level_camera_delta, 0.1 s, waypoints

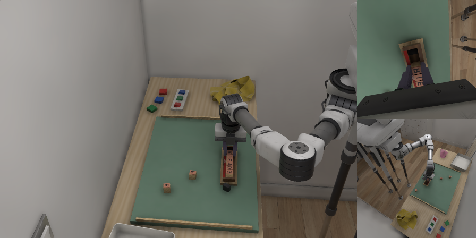R 153 1071 1137, 1 100 0, 99 -1 -12, 23. Base. Camera 1980, -2 62 78, 100 4 0

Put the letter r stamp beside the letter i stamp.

R500501500500500500512 B500500500
